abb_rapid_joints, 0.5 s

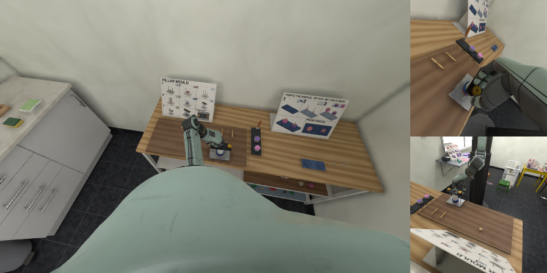R joints 3 11 93 -39 -106 88, 530 -148 150, -1 0 -100, -18 -98 1, 33, tips 19 30 148, 31 82 150, 9 82 149, -13 49 79. Torso joints 834. Camera 97 -13 979, 51 -10 -86, -19 -98 0
MoveAbsJ [2.8,10.9,92.6,-38.5,-105.5,87.5], vmax, fine, tool0;
g_MoveTo 33.4;
Set_thumb [19.5,29.6,148.4];
Set_index [31.0,82.0,149.7];
Set_middle [8.6,82.1,149.3];
Set_ring [-13.3,48.6,79.4];
Set_torso [833.8];

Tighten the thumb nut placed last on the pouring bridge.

MoveAbsJ [4.3,4.1,101.0,-35.7,-92.6,68.0], vmax, fine, tool0;
g_MoveTo 33.9;
Set_thumb [19.7,29.7,148.4];
Set_index [30.3,82.1,149.7];
Set_middle [8.6,82.2,149.3];
Set_ring [-13.3,48.6,79.5];
